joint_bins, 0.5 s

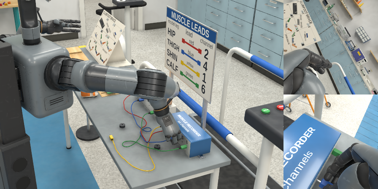R joints 60 91 -84 114 -115 69 -20, 461 -349 50, 37 25 -90, -25 -90 -36, 6, tips 17 36 123, 25 60 124, 6 58 124, -14 43 56. L joints -14 25 47 132 -98 63 -111, 440 330 390, 60 -80 -2, -78 -59 21, 96, tips 17 13 122, 29 -106 123, 6 -107 125, -18 -107 121. Torso joints 655. Base. Camera -547 -1249 941, 60 66 -46, 74 -67 0

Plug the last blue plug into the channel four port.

128 126 128 124 129 127 125 0 128 128 128 128 128 128 128 128 128 128 128 128 128 128 128 128 128 128 128 255 128 128 128 128 128 128 128 128 128 128 128 128 128 128 128 128
